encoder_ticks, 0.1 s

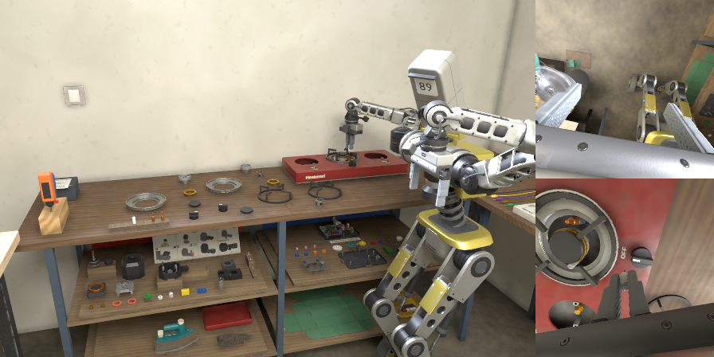R joints 87 133 -79 90 -87 98 115, 62 -661 162, 1 0 -100, -39 92 0, 10. L joints 1 124 25 107 130 -101 28, 321 346 345, 0 0 -100, 0 -100 0, 110. Torso joints 380. Base. Camera 1004 1280 789, -24 -90 -35, -97 26 1
3033,3556,1146,3070,1053,3163,3351,10,2054,3456,2335,3260,3531,900,2369,110,380,0,0,2048

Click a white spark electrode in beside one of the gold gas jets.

3018,3571,1142,2968,1048,3155,3296,0,2054,3455,2335,3261,3531,901,2370,110,380,0,0,2048
